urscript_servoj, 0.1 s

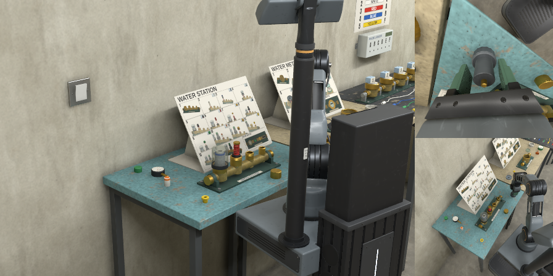R joints 41 28 104 0 48 -94, 404 -295 57, 0 0 -100, -80 60 0, 54. Torso joints 481. Camera -1162 1212 885, 78 -53 -35, -56 -83 0
servoj([0.7069, 0.4884, 1.8188, -0.0018, 0.8311, -1.6348])
rq_move(109)
set_torso([0.481])

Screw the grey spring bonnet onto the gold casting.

servoj([0.7070, 0.4982, 1.8216, -0.0018, 0.8177, -1.6348])
rq_move(174)
